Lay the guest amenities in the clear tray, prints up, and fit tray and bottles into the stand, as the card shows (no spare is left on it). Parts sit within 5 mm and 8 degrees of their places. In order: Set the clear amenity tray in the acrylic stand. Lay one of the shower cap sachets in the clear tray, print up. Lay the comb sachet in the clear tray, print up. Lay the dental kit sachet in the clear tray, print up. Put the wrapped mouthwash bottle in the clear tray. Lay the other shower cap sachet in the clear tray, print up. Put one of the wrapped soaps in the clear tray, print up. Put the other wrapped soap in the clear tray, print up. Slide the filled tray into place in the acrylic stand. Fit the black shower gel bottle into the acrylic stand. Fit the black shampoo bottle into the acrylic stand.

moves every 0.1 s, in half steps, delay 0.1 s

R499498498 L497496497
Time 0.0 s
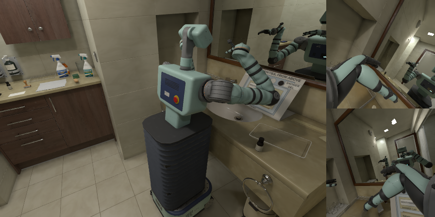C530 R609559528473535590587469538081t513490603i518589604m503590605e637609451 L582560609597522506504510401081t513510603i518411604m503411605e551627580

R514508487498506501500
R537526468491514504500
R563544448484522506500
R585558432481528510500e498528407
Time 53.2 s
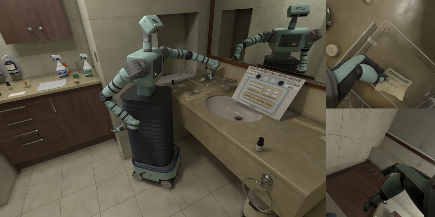C530 R396702527453534581419518445081t513490603i518589604m503590605e392624517 L609663675460558571472418550000t515467606i518456606m503460606e556592661

L498492500464500479500t498521499i500480500m500474499
L498490500455500474500t499521499i500479499
L498490500453500474500m501485499
L498490501451500473500i500493499m501493499
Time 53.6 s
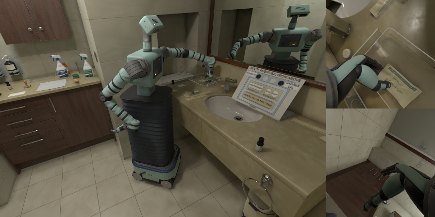C530 R396702528453534581419518445081t513490603i518589604m503590605e392624517 L610663674472581551460442571036t513485605i518437606m503436605e548590670

L498492501451500473500t500502500m501497500
L500492502451500471500m500499500
L500490500451500471500
L497486503455500472500e462534519
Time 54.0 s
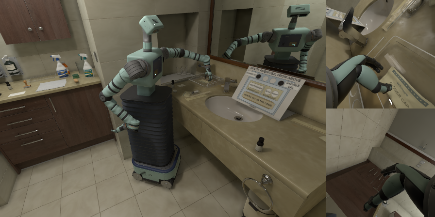C530 R396702527453534581419518445081t513490603i518589604m503590605e392624517 L610662673490598518453480586044t513489605i518432605m504432605e539590678

L491476512477500469500e447516530
L483464520502500467500e430484542
L475464527516500461500e417476545
L472474530519500455500e412480540
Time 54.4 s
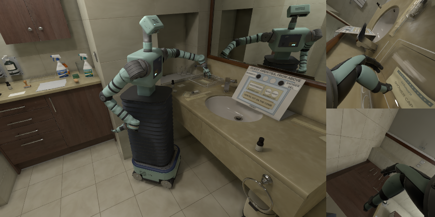C530 R396702528453534581419518445081t513490603i518589604m503590605e392624517 L609657677515599507451501587044t513489605i518432605m503432605e527591685

L474480529516500459500
L482486522514500468500
L492492515509498482500
hold
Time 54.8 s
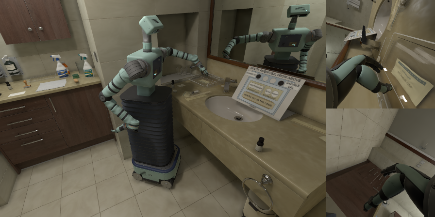C530 R396702528453534581419518445081t513490603i518589604m503590605e391624517 L605652683541589519452504587044t513489605i518432605m503432605e511588692

L500498498
hold
hold
L499514498500498500500
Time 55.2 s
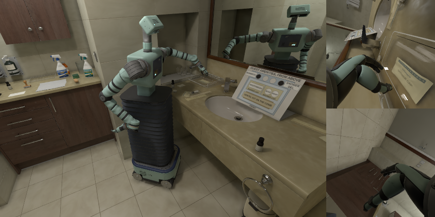C530 R396702527453534581419518445081t513490603i518589604m503590605e392624517 L605652683542589519451504587044t513489605i518432605m503432605e510588692

L499532496500496500500
L501544496500494500500
L499550498498492500500
L499546498498492500500
